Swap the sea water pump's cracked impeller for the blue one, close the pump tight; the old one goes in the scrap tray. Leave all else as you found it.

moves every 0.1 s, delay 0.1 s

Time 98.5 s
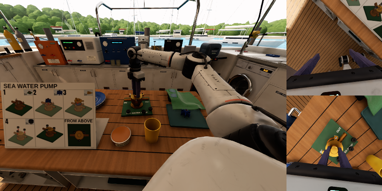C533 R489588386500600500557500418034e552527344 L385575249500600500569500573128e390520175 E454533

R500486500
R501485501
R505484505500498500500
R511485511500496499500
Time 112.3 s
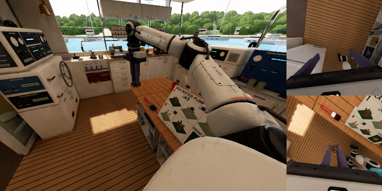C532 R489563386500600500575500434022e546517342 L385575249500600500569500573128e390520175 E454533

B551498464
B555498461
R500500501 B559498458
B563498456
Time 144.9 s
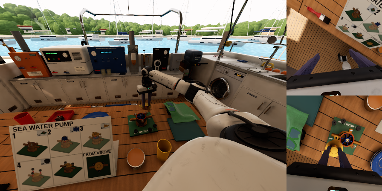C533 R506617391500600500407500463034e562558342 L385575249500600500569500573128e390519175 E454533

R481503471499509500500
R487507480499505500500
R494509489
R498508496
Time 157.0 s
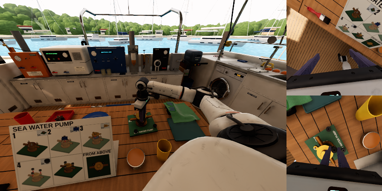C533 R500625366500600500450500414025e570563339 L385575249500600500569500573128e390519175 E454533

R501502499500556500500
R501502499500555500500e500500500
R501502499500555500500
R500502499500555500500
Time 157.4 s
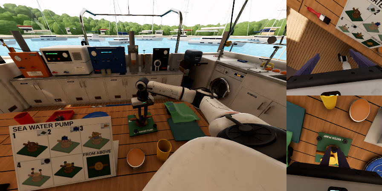C533 R500625366500600500402500480025e570564339 L385575249500600500569500573128e390519175 E454533

R500502499500556500500
R500502499500556500500
R500502499500555500500
R500502499500555501500
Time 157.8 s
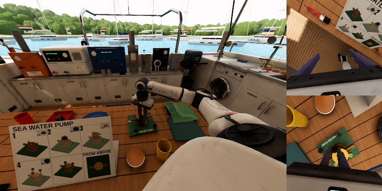C533 R500625366500600501426500567025e569566339 L385575249500600500569500573128e390519175 E454533

R500502499500552501500
R500502499500532500500
R500502499500511500500
hold
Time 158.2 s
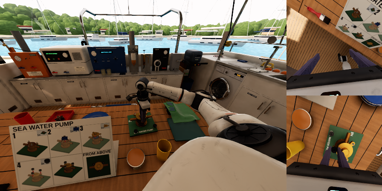C533 R500625366500600501466500594025e569567338 L385575249500600500569500573128e390519175 E454533

R500502499500501500500
hold
hold
R500502499500500500510
R500502499500500500509
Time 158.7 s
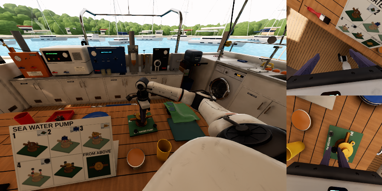C533 R500625366500600500467500594025e569567338 L385575249500600500569500573128e390519175 E454533

hold
hold
R500500500500496500500
R500500500500477500500
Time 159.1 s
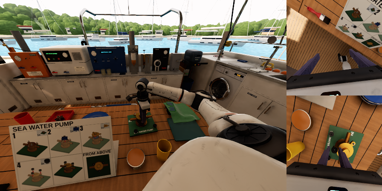C533 R500625366500600500467500594035e569567338 L385575249500600500569500573128e390519175 E454533

R500500501500456500500
R500500500500447500500
R500500500500446500500
R500500500500445500500
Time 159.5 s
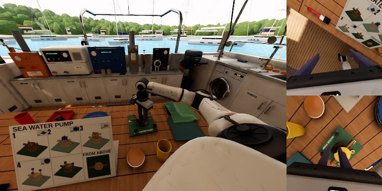C533 R500625366500600500422500563034e570566339 L385575249500600500569500573128e390519175 E454533

R500500500500445500500
R500500500500445500500
R500500500500445500500
R500500500500445500500
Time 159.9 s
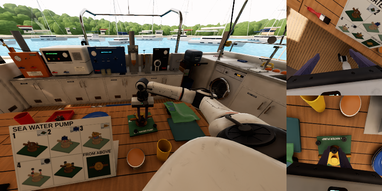C533 R500625366500600500401500484034e570564339 L385575249500600500569500573128e390519175 E454533

R500500500500445500500
R500500500500446500500
R500500500500446500500
R500500500500445500500
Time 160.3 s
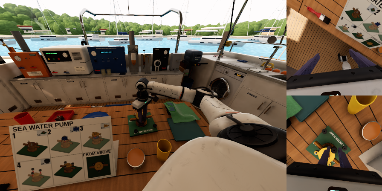C533 R500625366500600500445500416034e570563339 L385575249500600500569500573128e390519175 E454533

R500499500500445500500
R500500500500445500500
R500500500500445500500
R500500500500446500500
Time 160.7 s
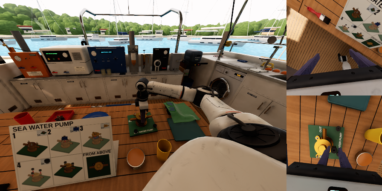C533 R500625366500600500536500407034e571561340 L385575249500600500569500573128e390519175 E454533

R500500500500446500500
R500500500500445500500
R500500500500445500500
R500500500500445499500
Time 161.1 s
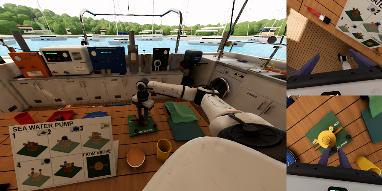C533 R500625366499600500589501454034e571560340 L385575249500600500569500573128e390519175 E454533

R500500500500445499500
R500500500500445500500
R500499500500449500500
R500499500500469500500
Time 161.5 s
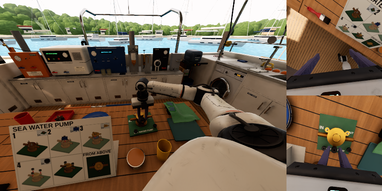C533 R500625366500600500594500535034e571559340 L385575249500600500569500573128e390519175 E454533

R500500500500489500500
hold
R500500500500501500466
hold
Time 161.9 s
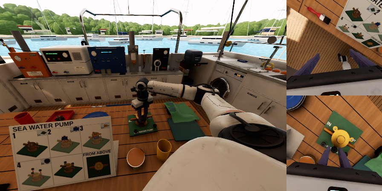C533 R500625366500600500580500560034e571559340 L385575249500600500569500573128e390519175 E454533

R500500500500500500500
hold
R500500500500504500500
R500500500500523500500
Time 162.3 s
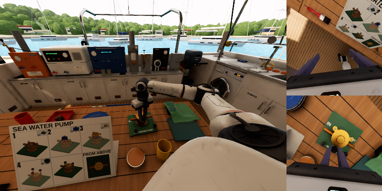C533 R500625366500600500580500560025e571559340 L385575249500600500569500573128e390519175 E454533

R500500500500544500500
R500500500500553500500
R500500500500554500500
R500500500500555500500
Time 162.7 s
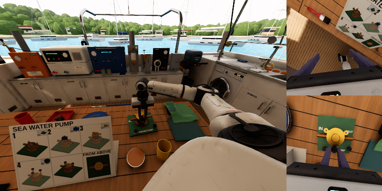C533 R500625366500600500600500509025e571560340 L385575249500600500569500573128e390519175 E454533

R500500500500555500500
R501500500500555500500
R501500500500555500500e501499500
R501500500500555500500
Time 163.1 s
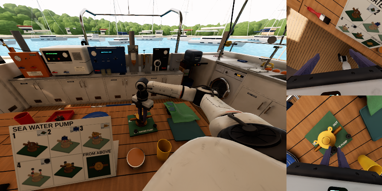C533 R500625366500600500573500432025e570561340 L385575249500600500569500573128e390519175 E454533

R501500500500555500500
R502500500500555501500
R502500499500555501500
R502500499500555500500
